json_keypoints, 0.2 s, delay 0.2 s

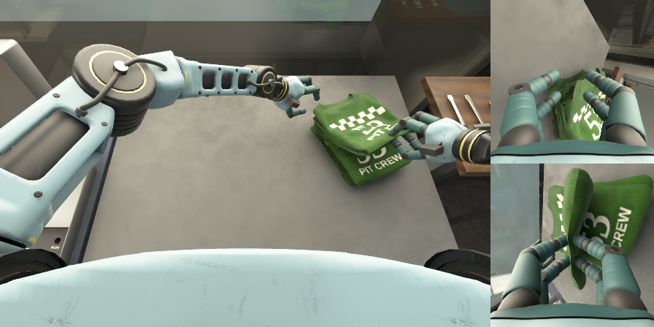R 419 -366 162, 64 28 -72, -66 -29 -70, 2, tips 18 -10 129, 19 7 128, -19 9 129, -19 -8 128. L 580 -177 95, 33 -68 -66, 28 -59 75, 36, tips 19 26 131, 19 -26 131, -19 -26 131, -19 26 131. Base. Head 0 64. Camera 115 -2 633, 43 0 -90, 0 -100 0
{"right": {"points": [342.5, -399.2, 248.2, 426.2, -362.8, 169.6, 412.0, -369.0, 154.5], "thumb": [18.1, -10.3, 128.6], "index": [18.6, 7.5, 127.8], "middle": [-18.6, 8.5, 128.7], "ring": [-18.6, -8.3, 128.3]}, "left": {"points": [540.4, -96.1, 173.8, 587.9, -193.9, 115.8, 572.0, -160.6, 73.7], "thumb": [18.6, 26.4, 131.2], "index": [18.6, -25.8, 131.5], "middle": [-18.6, -25.9, 131.1], "ring": [-18.6, 26.0, 131.3]}, "base": [0.0, 0.0, 0.000], "head": [0.001, 1.120]}

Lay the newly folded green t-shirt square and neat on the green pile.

{"right": {"points": [342.3, -399.2, 248.3, 425.5, -363.0, 169.2, 412.4, -368.8, 155.3], "thumb": [18.2, 15.1, 112.3], "index": [18.6, -28.0, 99.0], "middle": [-18.6, -28.2, 98.7], "ring": [-18.6, 27.4, 99.9]}, "left": {"points": [531.2, -80.7, 184.5, 580.4, -182.3, 131.1, 560.9, -141.5, 79.6], "thumb": [18.6, 32.8, 131.2], "index": [18.6, -32.4, 131.5], "middle": [-18.6, -32.5, 131.1], "ring": [-18.6, 32.6, 131.3]}}
